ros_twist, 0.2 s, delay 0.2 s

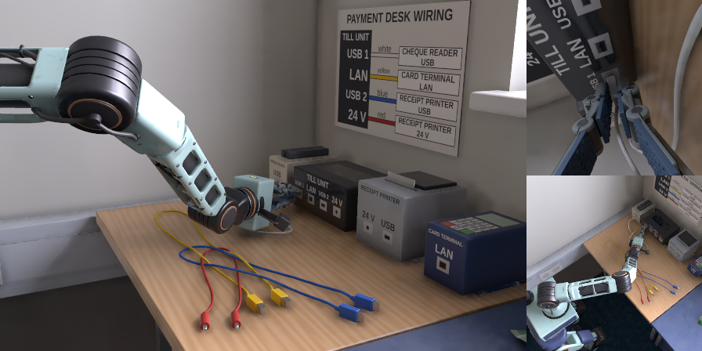R 777 171 39, 81 57 -15, -15 -4 -99, 9. Camera 245 -866 372, 40 88 -24, 91 -42 0

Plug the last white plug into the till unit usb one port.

twist: {linear: {x: 0.010, y: 0.005, z: -0.008}, angular: {x: -0.04, y: 0.01, z: -0.06}}
gripper: {position: 0.000}
